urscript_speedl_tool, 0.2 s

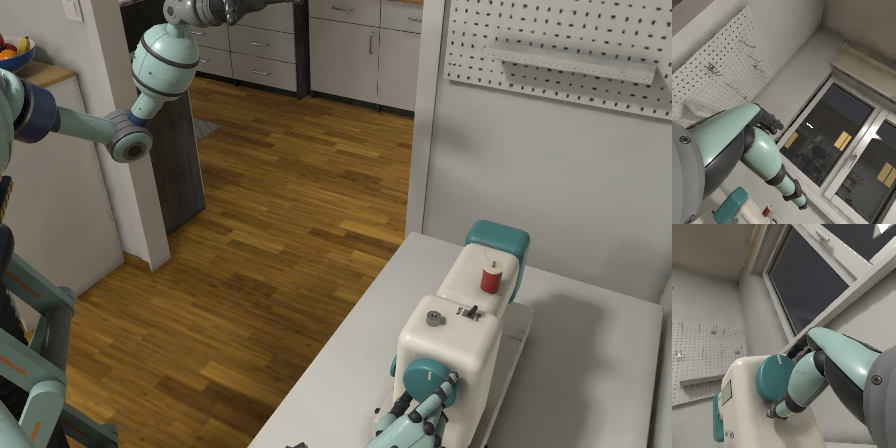R 128 656 545, 49 1 87, 57 -76 -31, 50, tips 13 3 125, 14 92 125, 7 45 63, -10 43 55. L -123 250 1010, 42 2 -91, -84 38 -38, 96, tips 15 12 123, 21 -106 124, 4 -106 125, -13 -107 122. Camera 881, 0 57 82, 100 0 0

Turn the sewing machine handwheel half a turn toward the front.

speedl(in_tool([0.000, 0.000, 0.000, 0.00, 0.00, 0.00]), a=5) # right
rq_move(125) # right
set_thumb([-0.015, -0.056, -0.005]) # right
set_index([-0.005, 0.065, -0.005]) # right
set_middle([0.000, 0.000, 0.000]) # right
set_ring([0.000, 0.000, 0.000]) # right
speedl(in_tool([0.000, 0.000, 0.000, 0.00, 0.00, 0.00]), a=5) # left
rq_move(0) # left
set_thumb([0.000, 0.000, 0.000]) # left
set_index([0.000, 0.000, 0.000]) # left
set_middle([0.000, 0.000, 0.000]) # left
set_ring([0.000, 0.000, 0.000]) # left
